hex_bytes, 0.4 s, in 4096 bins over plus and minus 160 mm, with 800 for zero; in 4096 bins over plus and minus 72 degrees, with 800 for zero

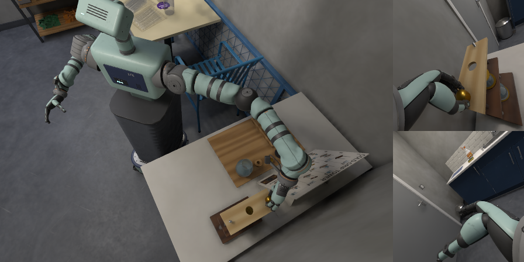R -681 917 573, 48 10 -87, -85 27 -44, 81, tips 13 -10 103, 18 89 104, 3 90 105. L 298 814 154, 0 100 0, 29 0 96, 20, tips 14 -23 104, 20 -56 105, 5 -55 105. Base. Camera 1115, 2 88 48, 100 -3 0

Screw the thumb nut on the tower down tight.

8008008008008008000008008008008008008008008008007FF800805800800800A598078B482780B78E80E7FE7B1809800800800
